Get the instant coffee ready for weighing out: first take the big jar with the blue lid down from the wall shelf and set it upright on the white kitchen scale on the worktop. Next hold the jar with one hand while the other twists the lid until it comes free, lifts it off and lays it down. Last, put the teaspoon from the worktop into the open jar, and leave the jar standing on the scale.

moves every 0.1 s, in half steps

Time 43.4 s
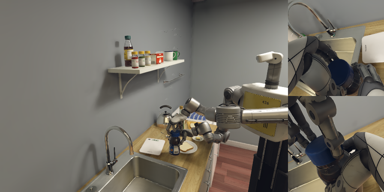C516 R550657506429552452444501583069t512508634i525592635m506594635r489590631e660674556 L552639507500600501597500526059t512488634i525413635m506413635r489454560e598576425

Rt497533495 L504498501497452499500t500489499
Rt497533495 L504496499498468501500t500488499
Rt497533495 L504494499500486500500t500488499
Rt497533495i499481498 L504492499t500487499
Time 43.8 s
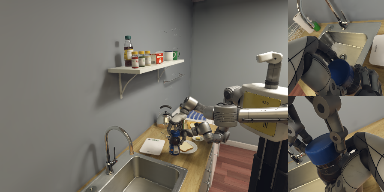C516 R550656506429552452444501583069t512508634i525592635m506594635r489590631e660674556 L552639507499600500590500544059t512488634i525412635m506413635r489453560e599577432

Rt497533495 L504490499t500488499i500505500
Rt497533495 L504492499t500488499
Rt497533495 Lt500488499m501504499
Rt497533495 Lt500488499
Rt497533495 Lt500488499
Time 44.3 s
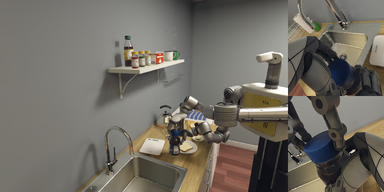C516 R550656506429552452444501583069t512508634i525591635m506594635r489590631e660674556 L552638507499600500590500544059t512487634i526412636m507413635r489453560e599577432

Rt497533495 Lt500488499
Rt497533495 L504492499t500488499
Rt497533495 L504482499t500488499
Rt497533495 L504472499t500488499e499480503
Rt497534494e496500501 L504466499t500488499
